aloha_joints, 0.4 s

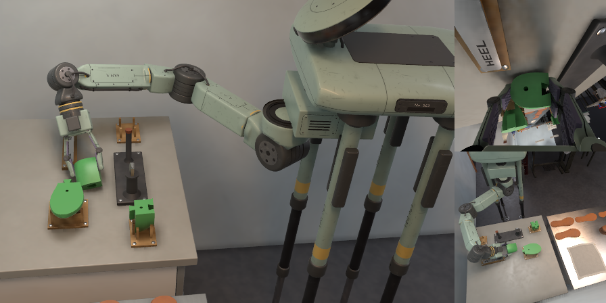R joints 53 93 -79 76 -50 99 117, 742 -13 34, -27 56 -78, -96 -15 22, 62. Torso joints 605. Base. Camera 584 1336 1072, -13 -80 -58, -99 9 9
[0.918, 1.632, -1.383, 1.335, -0.873, 1.736, 2.040, 0.51, 0.605, 0.000, 0.000, 0.000]

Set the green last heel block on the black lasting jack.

[0.910, 1.685, -1.335, 1.330, -0.870, 1.766, 2.052, 0.43, 0.603, 0.000, 0.000, 0.000]
